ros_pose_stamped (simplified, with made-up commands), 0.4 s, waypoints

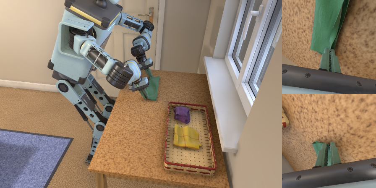R 410 -167 774, 46 1 -89, -89 1 -46, 9. L 405 101 775, 47 0 -88, -88 0 -47, 2. Base. Camera 527 -1273 1561, -11 82 -57, 99 15 2
right_pose: {position: {x: 0.4100, y: -0.1670, z: 0.7741}, orientation: {x: -0.683, y: 0.690, z: -0.166, w: 0.173}}
right_gripper: {position: 0.0087}
left_pose: {position: {x: 0.4050, y: 0.1014, z: 0.7746}, orientation: {x: -0.685, y: 0.687, z: -0.173, w: 0.171}}
left_gripper: {position: 0.0020}
base: {forward: 0.0000, left: 0.0000, turn_left: 0.000}

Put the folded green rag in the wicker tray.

right_pose: {position: {x: 0.4036, y: -0.1662, z: 0.7720}, orientation: {x: -0.682, y: 0.689, z: -0.171, w: 0.176}}
right_gripper: {position: 0.0167}
left_pose: {position: {x: 0.3977, y: 0.1021, z: 0.7710}, orientation: {x: -0.684, y: 0.686, z: -0.175, w: 0.175}}
left_gripper: {position: 0.0170}
base: {forward: -0.0001, left: 0.0000, turn_left: 0.000}
